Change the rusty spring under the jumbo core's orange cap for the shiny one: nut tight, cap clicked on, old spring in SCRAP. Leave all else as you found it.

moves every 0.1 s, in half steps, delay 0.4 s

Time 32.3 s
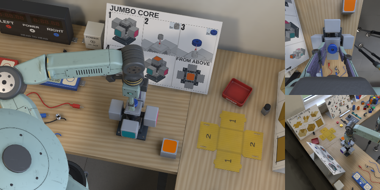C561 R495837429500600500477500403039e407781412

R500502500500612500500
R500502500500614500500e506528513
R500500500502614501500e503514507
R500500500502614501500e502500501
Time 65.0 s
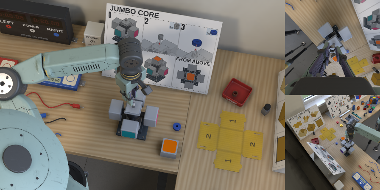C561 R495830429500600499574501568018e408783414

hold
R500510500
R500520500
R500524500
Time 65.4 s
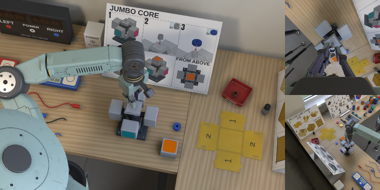C561 R496833429500600499574500568018e407783414

R500524500
R500522500
R500522500
R500522500
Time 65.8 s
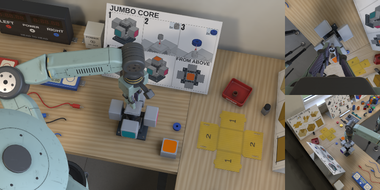C561 R496836429500600499574501568018e407785415

R500518500
R500510500
hold
hold
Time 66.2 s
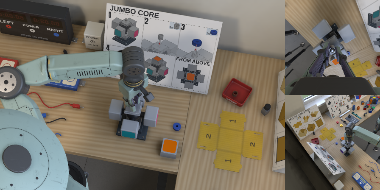C561 R496841429500600499574501568018e407787415

R500502500500500500518
hold
hold
hold
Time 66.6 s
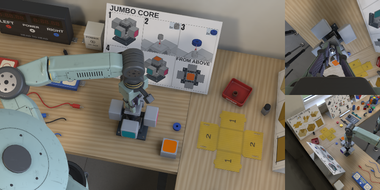C561 R496842429500600500574500568018e406787416

hold
hold
hold
hold
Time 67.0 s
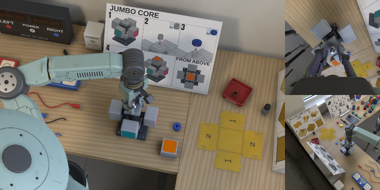C561 R496842429500600500574500568036e406787416

R500482500
R502462501500500500514
R507448500500502500500
R520444498500506500500
R549460497500512500500e550492522
R578482496500516500500e577514543
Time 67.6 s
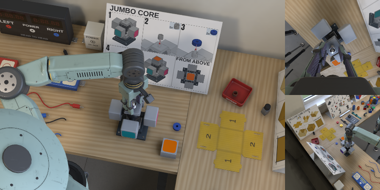C561 R496840429500600500574500568036e407786415

R598508495500518500500e592518545
R603528493502520501500
R599546493502522501500
R588562495501520498500
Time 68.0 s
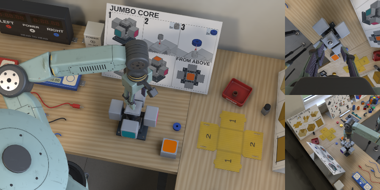C561 R503830428500600500578500563050e417785419

R575580497501520498500
R561594496501522498500
R542598498501522498500
R524600499499520497500
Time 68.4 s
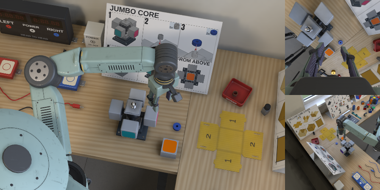C561 R523837427499600500586501551050e436788426

R512592500499518497500
R503574499501514498500
R498552499501510498500
R498532499501506498500
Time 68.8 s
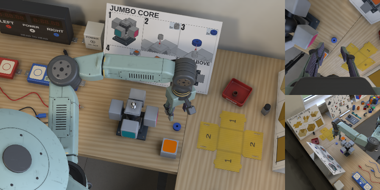C561 R535856427499600500593501537050e445799430

R498516499
R500506500
R499500502
hold
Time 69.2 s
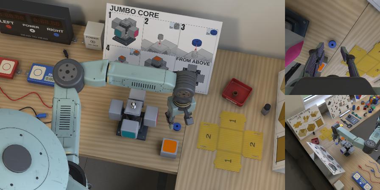C561 R536870427500600500596500529050e445805432

hold
hold
R500512500
R500522500500500500493
